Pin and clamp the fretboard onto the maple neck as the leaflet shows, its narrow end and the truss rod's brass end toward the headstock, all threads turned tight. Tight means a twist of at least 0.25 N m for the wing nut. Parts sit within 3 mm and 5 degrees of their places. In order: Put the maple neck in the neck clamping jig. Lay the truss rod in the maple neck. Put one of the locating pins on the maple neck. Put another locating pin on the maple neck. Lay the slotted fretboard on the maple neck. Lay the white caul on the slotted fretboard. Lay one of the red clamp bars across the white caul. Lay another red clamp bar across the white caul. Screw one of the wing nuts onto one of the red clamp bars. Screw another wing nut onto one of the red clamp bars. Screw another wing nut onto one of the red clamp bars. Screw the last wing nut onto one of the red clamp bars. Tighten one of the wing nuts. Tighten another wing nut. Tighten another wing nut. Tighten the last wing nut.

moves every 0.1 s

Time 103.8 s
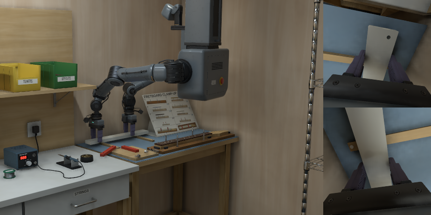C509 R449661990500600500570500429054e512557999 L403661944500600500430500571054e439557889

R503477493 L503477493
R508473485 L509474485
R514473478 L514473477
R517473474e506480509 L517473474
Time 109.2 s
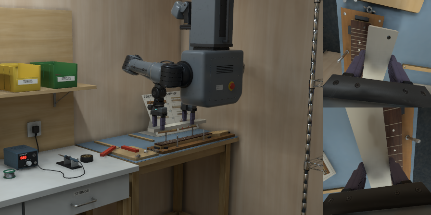C509 R544640975500600500571500429054e610539974 L497639929500600500429500571054e462541872

R519503480 L519503480
R522507477500500500500 L523506477500500500500
R519516482 L519516482
R511523490 L511524490
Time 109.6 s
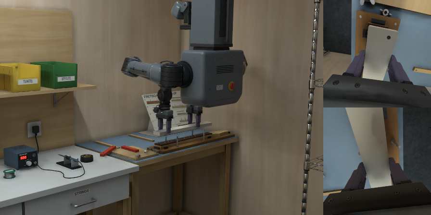C509 R552644967500600500571500429054e618542973 L506644921501600500429500571054e461544871

R504522496 L504522496e503511503
R501517499 L501517499
R500508500 L500509501
R500502500
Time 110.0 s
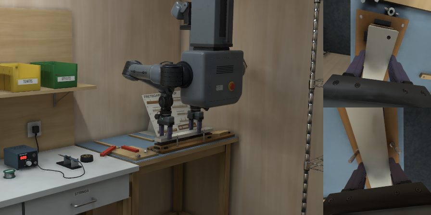C509 R553651966500600500571500429054e617546973 L507651920501600500429501571054e462549872

hold
R499499500 L500499500
hold
R499501500 L500502500
R499504500 L500504501
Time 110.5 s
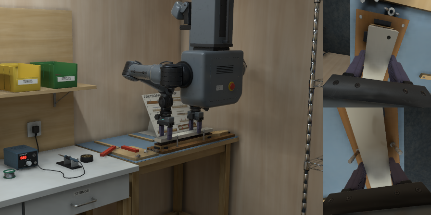C509 R553652966500600500571500429054e617546973 L507652920501600500429501571054e462549872

R499505500 L500505501
R500504500 L500505501
R500505499 L500505500
R500505499 L500505500
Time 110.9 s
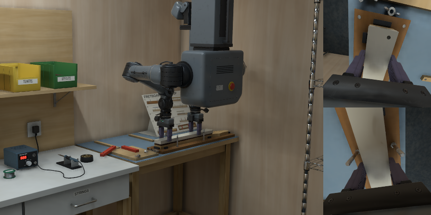C509 R553655966500600500570500429054e616547973 L507655920501600500430501571054e462551872

R500502500
hold
hold
R499501500499500501513 L500500500500500500513
hold
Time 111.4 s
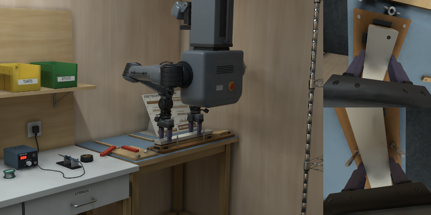C509 R553655966500600500570500429054e616547973 L507655920501600500430500571054e462551872

hold
hold
hold
L500500500
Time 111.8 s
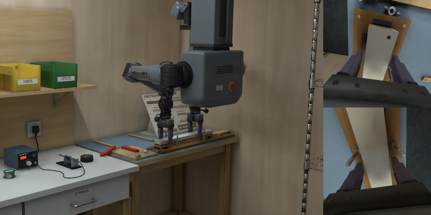C509 R553655966499600499570500429067e616547973 L507655920501600500430501571067e462551872

R501494500 L500495500
R501484500 L500485500
R493476496500497500475 L494477495500501500475
R482473489500491500500 L484473486500504500500
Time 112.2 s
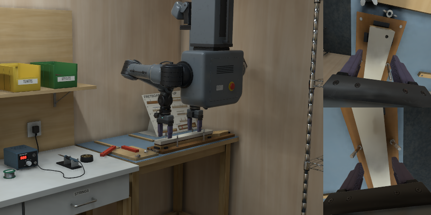C509 R551647964499600499573500432067e617545973 L505648918501600500431500572067e460547871

R468477480500485500500 L471478476500508500500e472478476
R457487473501481499500 L461489468500512500500e468481469
R451494468500478499500 L456496462500513500500
R450497467500477500500e438492499 L455497461500513500500
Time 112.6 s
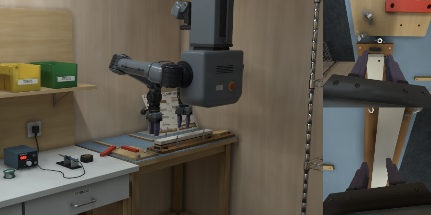C509 R532642952500600500590500457042e597541975 L488643903501600501444500583042e446539857

R450498467500477500500 L456497461499513500500
R449498468500477500500 L456497462500513500500
R449499467500477500500 L455498461500513500500
R450500467500477500500 L455498461500514501500e481490451
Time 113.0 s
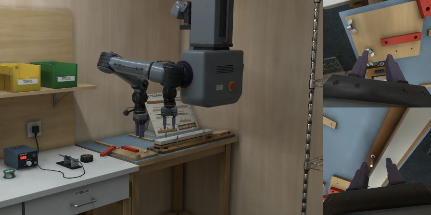C509 R512641939500600500599500487042e570540970 L471641888501600500460500592042e434536835

R450500468500477500500e447498476 L455498461500514501500e485490451
R450500468500477501500e449497472 L456497462500513500500e486499445
R450501468500478501500e451499469 L457497463500512500500e489507444
R450503468500478500500e453502465 L460498465500512500500e493507447
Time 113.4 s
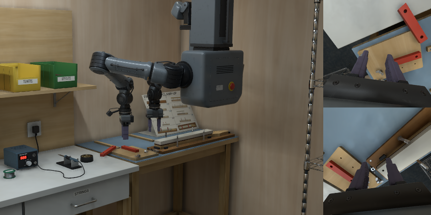C509 R488642922500600500597500526042e547539957 L450640869500600501482499598042e428535811

R450505468500477500500e455504460 L467499471500510500500e497509458
R450509468500477500500e457506456 L476499480499507501500e498509469
R453511470500478500500 L487499489500504501500e500505484
R456512472500479501500 L495500496
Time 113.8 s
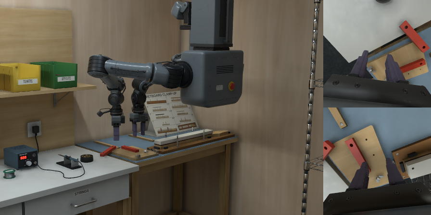C509 R466646908501600500582500558042e528542937 L441640861500600501491499600042e427538797

R464510477500483501500
R475507484500488501500 L500500500
R486505491500493501500
R494502497
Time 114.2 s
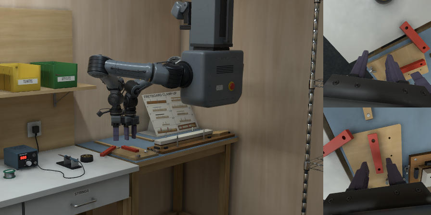C509 R457649901500600499571500570042e520546923 L441640861500600500491499600042e427538796

hold
hold
hold
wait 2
R501500501
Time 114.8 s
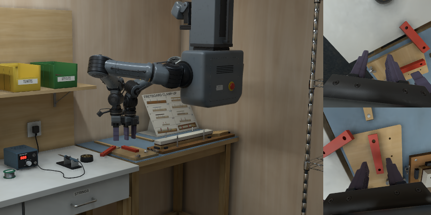C509 R456649901500600500571500570042e520546923 L441640861500600501491499600042e427538796

hold
hold
hold
R500509500
R499519499e498521497
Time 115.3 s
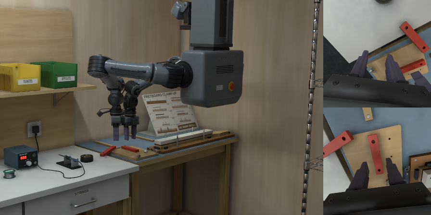C509 R457649902500600500571501570042e520547923 L441640861500600501491499600042e427538796

R500526498e498528495
R500528499e497525493
R500524499e498521494
R500518499e499519496
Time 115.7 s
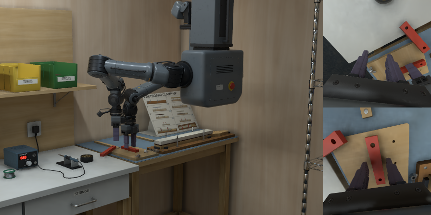C509 R457662901500600499571500570042e520558920 L441640861500600500491500600042e427538796

R499508501e499510498
Re500503500
hold
R500500500500500500460
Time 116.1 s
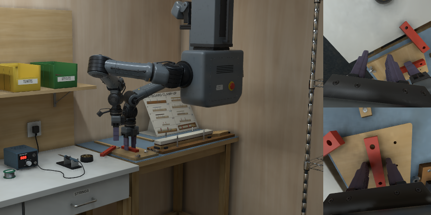C509 R456664901500600500571500570042e520561920 L441640861500600501491499600042e427538796

R500500500500500500460
R500500500500500500460
hold
hold
R500500500500500500470
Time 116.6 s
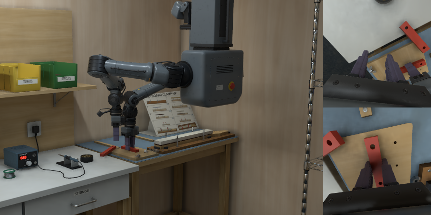C509 R456664901500600500571500570025e520561920 L441640861500600501491499600042e427538796

hold
hold
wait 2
R500490500
R501480501
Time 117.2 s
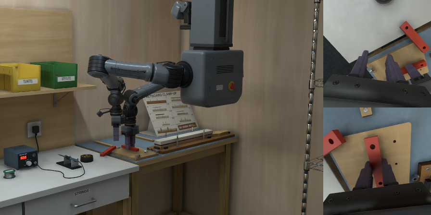C509 R457662901500600500571500570024e520560921 L441640861500600501491499600042e427538796

R505469505
R512464508500500499500
R525467517
R538473524 L500500502499499500500
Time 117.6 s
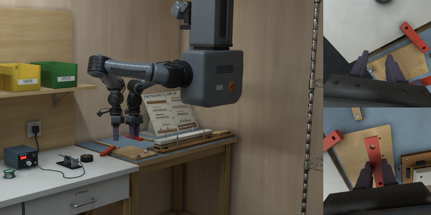C509 R465647907500600500571500570024e524550932 L440640861500600500491500600042e427538796

R544478528 L498502509499494500500
R545481530 L495504517499487501500
R546485530 L492507528499479502500
R548490531e542488536 L489509538498471503500
